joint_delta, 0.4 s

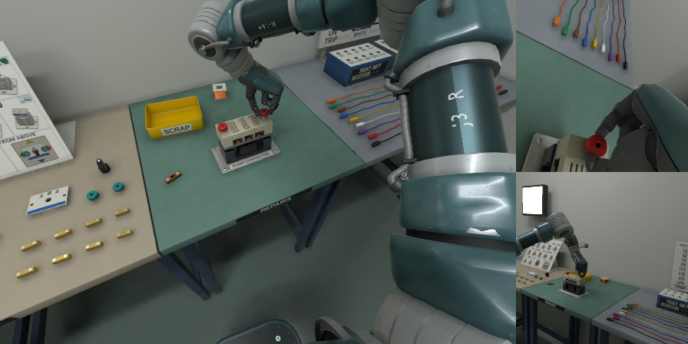R joints 122 22 -132 82 -78 99 -37, 579 -197 128, 0 0 -100, -14 -99 0, 10, tips 14 29 124, 15 62 125, 7 45 63, -10 43 56, -22 41 51. Torso joints 647. Base. Camera 126 -27 482, 59 -20 -79, -32 -95 0

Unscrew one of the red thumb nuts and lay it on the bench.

R500500501498502502500490t502514497i502487496m500500500r500500500l500500500 B500500500
